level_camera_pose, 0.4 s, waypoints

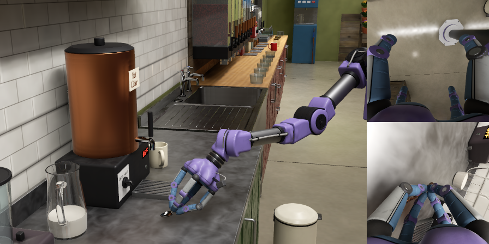R -33 656 1338, -66 70 -29, -74 -51 44, 5, tips 0 -15 178, 10 -1 179, -1 10 179, -15 1 179. L 742 262 1175, 0 100 0, -45 0 89, 195, tips 0 110 179, 110 0 179, 0 -110 179, -110 0 179. Camera 1603, 0 27 96, 100 2 0
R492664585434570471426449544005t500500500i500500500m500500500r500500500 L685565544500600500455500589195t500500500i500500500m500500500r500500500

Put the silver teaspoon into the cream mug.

R493658585434570471426449545000t500502499i495501498m501495497r504499498
